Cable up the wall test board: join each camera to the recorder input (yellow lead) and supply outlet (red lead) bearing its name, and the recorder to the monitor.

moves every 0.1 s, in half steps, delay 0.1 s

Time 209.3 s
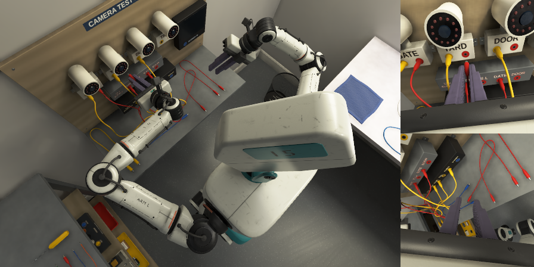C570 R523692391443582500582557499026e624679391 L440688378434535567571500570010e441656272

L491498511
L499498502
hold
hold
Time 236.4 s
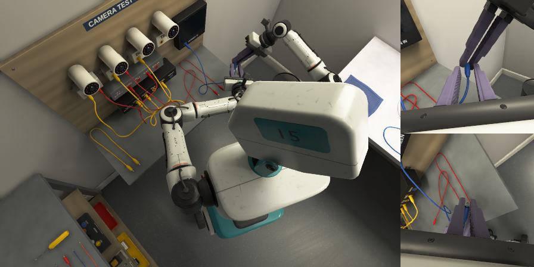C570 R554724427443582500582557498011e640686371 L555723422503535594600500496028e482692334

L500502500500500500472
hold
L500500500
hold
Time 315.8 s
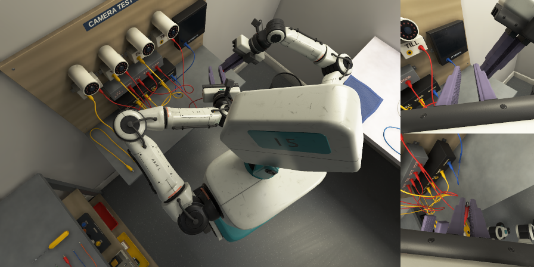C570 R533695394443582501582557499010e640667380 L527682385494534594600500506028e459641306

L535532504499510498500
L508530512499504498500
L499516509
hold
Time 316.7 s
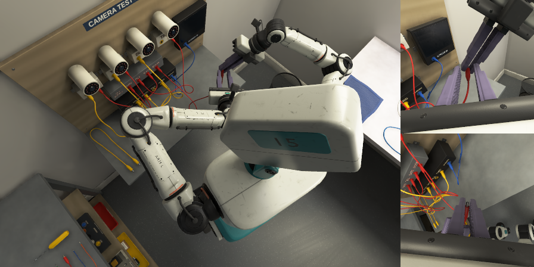C570 R533695394443582501582557499010e640667380 L534689386502535594600500498028e461645310

L499522511498500501500
L500518508
L500514508
hold
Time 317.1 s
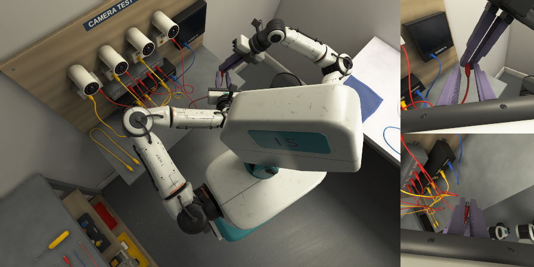C570 R533695394443582501582557499010e640667380 L534693388502536593600500498028e462648311

L501502502500502500472
hold
L499500498500500500500
hold
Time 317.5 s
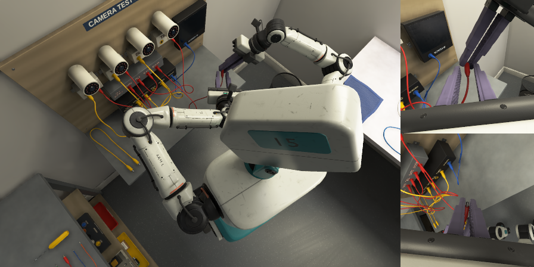C570 R533695394443582501582557499010e640667380 L534695389503536593600500497027e461648311

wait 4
R501500502500500500516
hold
hold
hold
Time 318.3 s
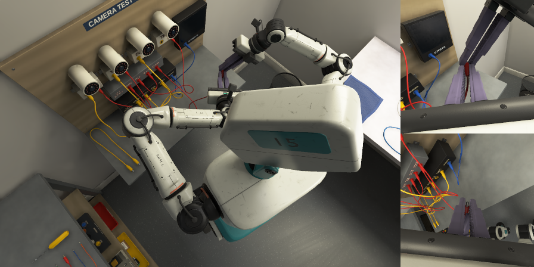C570 R533695394443582501582557499010e640667380 L534695389503536593600500497010e462648311

hold
hold
R505494503
R516484512
R526480511
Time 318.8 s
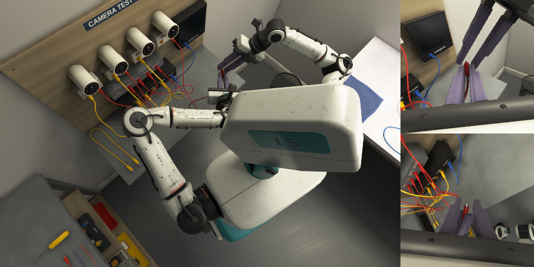C570 R533694395443582501582557499026e640667380 L534695389502536593600500497010e461648311

R530490495
R525498486 L496490499500496500500
L489472497500490500500
L470452497500480500500
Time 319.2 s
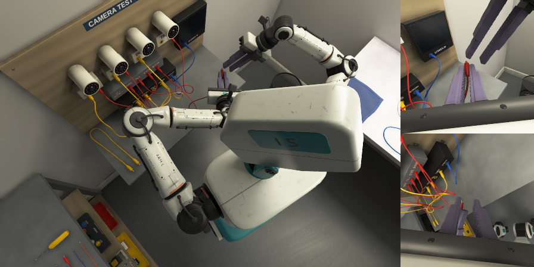C570 R539692394443582501582557499026e644667377 L533694389501536593600500498010e462648311

R499500498 L443436497500468500500
L416440499502460499500
R500500500 L393456499502456501500
L379476500501456502500
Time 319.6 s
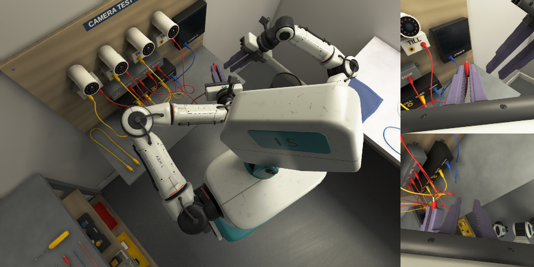C570 R539692394443582501582557499026e645667377 L522682388482536592598500519010e463641309

L375490501500458500500
L375504501502460499500
L377516500501460502500
L384528504501462502500
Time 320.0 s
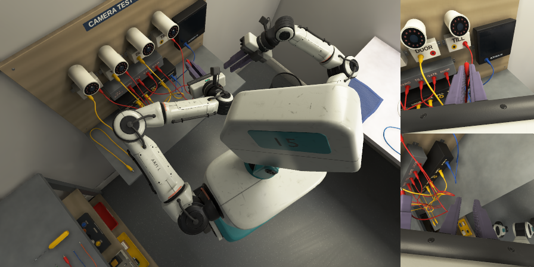C570 R539692394443582501582557499026e645667377 L498679389457535583589500546010e458641305

L395538513501468502500
L408536528500478500500
L424524544500488500500e491514499
L439510548500494500500
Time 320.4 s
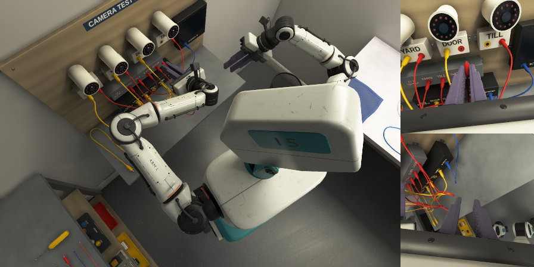C570 R539692394443582501582557499026e645667377 L472686392436535568573501568010e454646305

L456502541
L473500527
hold
L499498502
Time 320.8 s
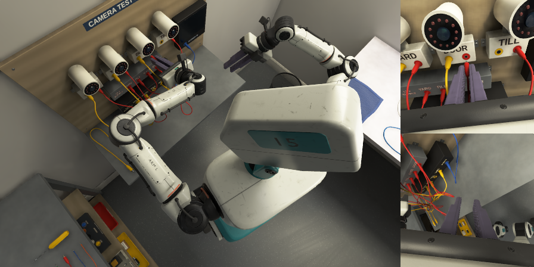C570 R539692394443582501582557499026e645667377 L461688401434535566571501570010e453647305

hold
hold
hold
hold
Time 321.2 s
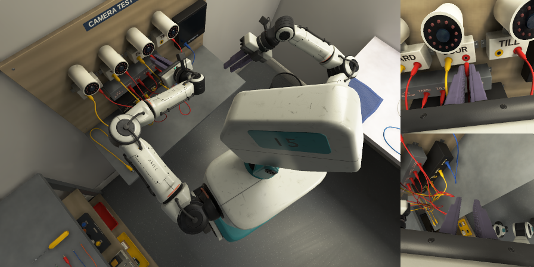C570 R539692394443582501582557499026e645667377 L461688401434535567571501570010e453647304

hold
hold
hold
L495500506502500499500
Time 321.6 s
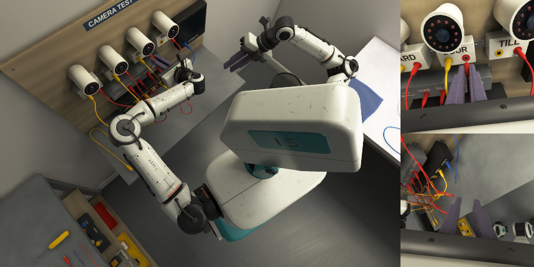C570 R539692394443582501582557499026e645667377 L461688401434535567571501570010e453647304

L489500512
L485502513
L486500510
L490500509501502502500
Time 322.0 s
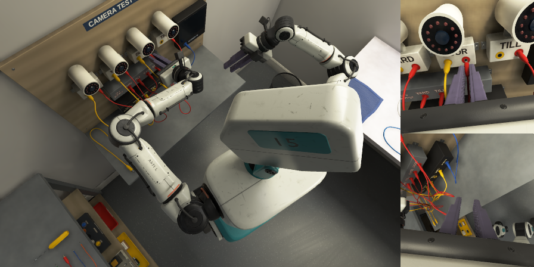C570 R539692394443582501582557499026e645667377 L459688403434534567571500570010e453648305

L491500511
L494500508
hold
hold
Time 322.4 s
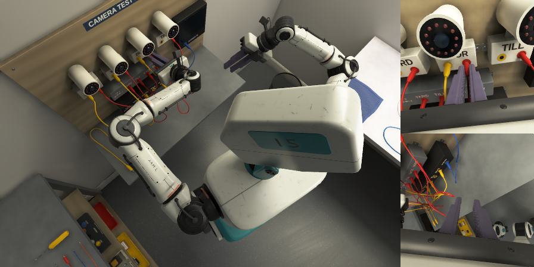C570 R539692394443582501582557499026e645667377 L457688404434534567572500570010e453649304

hold
L494500508
L489500512
L486500515
L482500516
